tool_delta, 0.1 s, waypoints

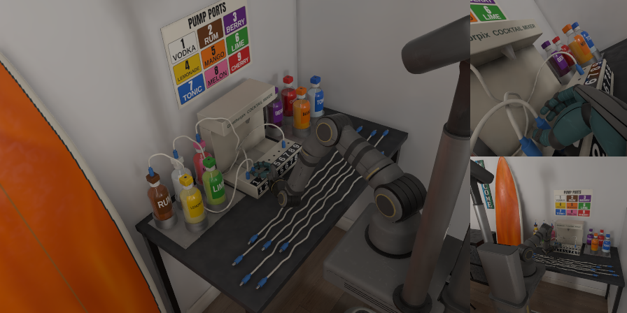R -36 988 1171, -87 14 48, 48 -1 88, 23, tips 13 22 104, 20 57 105, 5 57 105. Base. Camera 1072, -7 62 78, 99 11 0

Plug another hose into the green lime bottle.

R503501489500500499501t500500500i500500500m500500500
